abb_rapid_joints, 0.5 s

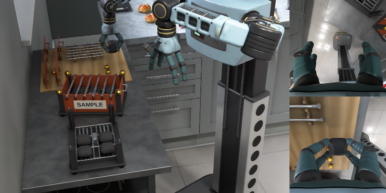R joints 75 126 -96 113 -90 70 11, 205 -574 87, -1 -1 -100, -91 42 0, 36, tips 19 -26 130, 19 27 131, -19 26 131, -19 -26 130. L joints 111 40 -88 111 -69 98 -17, 397 108 296, 0 0 -100, 0 -100 0, 112, tips 19 66 131, 19 -66 131, -19 -66 131, -19 66 131. Torso joints 792. Base. Camera 1172 1101 960, -48 -71 -51, -81 58 -4
T_ROB_R: MoveAbsJ [74.8,126.2,-96.1,113.0,-89.6,69.7,11.2], vmax, fine, tool0;
T_ROB_R: g_MoveTo 36.5;
T_ROB_R: Set_thumb [18.7,-26.0,130.3];
T_ROB_R: Set_index [18.6,26.7,130.7];
T_ROB_R: Set_middle [-18.6,26.0,130.7];
T_ROB_R: Set_ring [-18.6,-25.9,130.4];
T_ROB_L: MoveAbsJ [111.3,39.5,-88.4,110.9,-69.0,98.1,-16.8], vmax, fine, tool0;
T_ROB_L: g_MoveTo 111.7;
T_ROB_L: Set_thumb [18.6,66.1,131.0];
T_ROB_L: Set_index [18.6,-66.1,131.0];
T_ROB_L: Set_middle [-18.6,-66.1,131.0];
T_ROB_L: Set_ring [-18.6,66.1,131.0];
Set_torso [792.0];
Set_base [0.0,0.0,0.0];

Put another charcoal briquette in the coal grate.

T_ROB_R: MoveAbsJ [74.6,114.6,-85.4,126.5,-90.7,78.9,37.1], vmax, fine, tool0;
T_ROB_R: g_MoveTo 21.6;
T_ROB_R: Set_thumb [19.0,-11.4,126.0];
T_ROB_R: Set_index [18.6,3.8,123.1];
T_ROB_R: Set_middle [-18.6,4.2,123.7];
T_ROB_R: Set_ring [-18.6,-4.4,123.0];
T_ROB_L: MoveAbsJ [111.2,39.6,-88.5,111.1,-69.1,97.9,-16.8], vmax, fine, tool0;
Set_torso [792.9];
